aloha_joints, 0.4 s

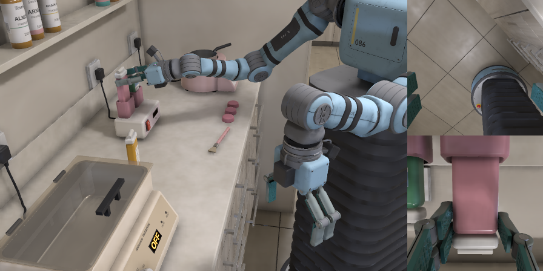R joints 24 33 80 -23 -49 -126, 558 -568 203, 68 -69 -25, 71 71 0, 49. L joints 67 0 46 0 -113 0, 552 212 176, 0 0 -100, 0 -100 0, 120. Torso joints 421. Camera 985 604 681, -46 -74 -50, -84 54 -3
[1.169, 0.000, 0.796, 0.000, -1.965, 0.000, 1.00, 0.425, 0.578, 1.400, -0.405, -0.863, -2.206, 0.41, 0.421]

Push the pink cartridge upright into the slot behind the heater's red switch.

[1.168, 0.001, 0.799, 0.000, -1.966, 0.000, 1.00, 0.405, 0.546, 1.320, -0.486, -0.784, -2.129, 0.33, 0.421]
